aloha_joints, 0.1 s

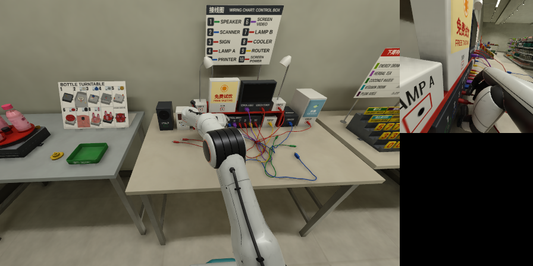R joints -14 48 65 -87 79 120, 871 -17 40, 53 -22 -82, -5 -97 22, 15, tips 24 41 155, 24 93 157, 9 61 104, -14 57 91, -30 56 82. Torso joints 341. Base. Head -3 37. Camera 30 152 622, 80 -4 -60, -5 -100 0
[-0.246, 0.834, 1.140, -1.519, 1.387, 2.093, 0.11, 0.024, 0.041, 0.155, 0.024, 0.093, 0.157, 0.009, 0.061, 0.104, -0.014, 0.057, 0.091, -0.030, 0.056, 0.082, 0.341, 0.000, 0.000, 0.000, -0.051, 0.644]

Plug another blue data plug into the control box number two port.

[-0.229, 0.728, 1.246, -1.422, 1.312, 2.095, 0.16, 0.024, 0.037, 0.155, 0.024, 0.096, 0.156, 0.009, 0.062, 0.105, -0.014, 0.057, 0.093, -0.031, 0.056, 0.084, 0.341, 0.000, 0.000, 0.000, -0.051, 0.644]
